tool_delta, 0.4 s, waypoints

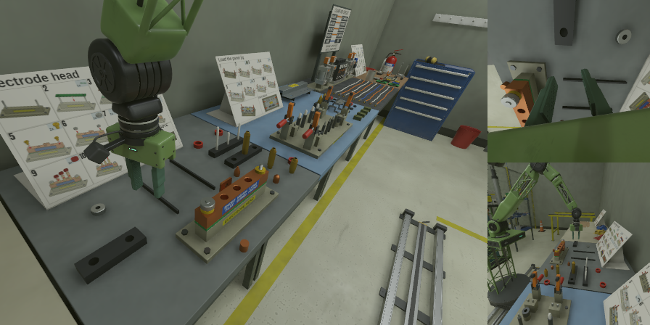R -160 340 374, 0 100 0, -94 0 34, 43. Base. Camera 446, 7 55 83, 99 -12 0

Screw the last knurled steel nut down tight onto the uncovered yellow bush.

R507549514500500449500 B500500500
